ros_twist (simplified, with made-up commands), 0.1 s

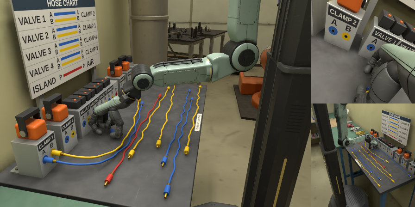R 493 141 1, 3 17 -99, 98 -19 0, 19, tips 22 29 129, 23 81 130, 8 53 89, -13 48 80. Base. Camera 154 866 462, 19 -90 -39, -98 -21 0

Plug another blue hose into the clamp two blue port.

twist: {linear: {x: -0.020, y: -0.072, z: 0.080}, angular: {x: 0.00, y: 0.00, z: 0.00}}
gripper: {position: 0.000}
thumb: {thumb_x: 0.015, thumb_y: 0.083, thumb_z: -0.021}
index: {index_x: 0.018, index_y: -0.071, index_z: -0.031}
middle: {middle_x: 0.000, middle_y: 0.000, middle_z: -0.010}
ring: {ring_x: 0.000, ring_y: 0.000, ring_z: -0.010}
cmd_vel: {linear: {x: 0.000, y: 0.000}, angular: {z: 0.00}}
